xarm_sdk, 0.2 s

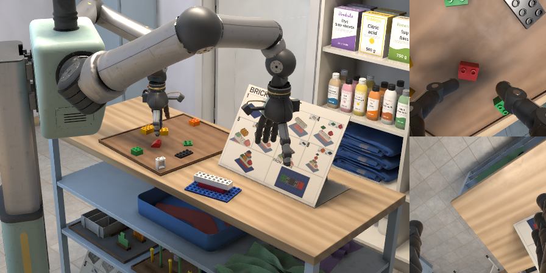R 550 -301 1143, 0 0 -100, 0 100 0, 126, tips 0 -75 145, 23 74 147, 0 74 147, -23 74 147. L 380 383 946, 1 0 -100, -34 -94 0, 42, tips 0 31 145, 23 -99 132, 0 -29 147, -23 -99 132. Base. Camera -65 -1720 1835, 26 88 -39, 96 -28 1
right.set_servo_cartesian([549.8, -301.1, 1143.0, -180.0, -0.1, -180.0])
right.set_gripper_position(850)
right.move_thumb(0.0, -75.3, 145.1)
right.move_index(23.0, 73.6, 146.7)
right.move_middle(0.0, 73.6, 146.7)
right.move_ring(-23.0, 73.6, 146.7)
left.set_servo_cartesian([380.3, 383.1, 946.2, 179.9, -0.4, -19.8])
left.set_gripper_position(284)
left.move_thumb(0.0, 30.5, 145.0)
left.move_index(23.0, -99.1, 132.3)
left.move_middle(0.0, -29.3, 147.0)
left.move_ring(-23.0, -99.3, 132.1)
base.move(0.0, 0.0, 0.0)

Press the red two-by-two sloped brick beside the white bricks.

right.set_servo_cartesian([549.8, -301.0, 1143.0, -180.0, 0.0, -180.0])
left.set_servo_cartesian([375.9, 397.7, 937.3, 179.9, -0.3, -25.3])
left.set_gripper_position(285)
left.move_thumb(0.0, 30.5, 145.1)
left.move_index(23.0, -103.2, 128.2)
left.move_middle(0.0, -29.1, 147.0)
left.move_ring(-23.0, -102.3, 130.1)
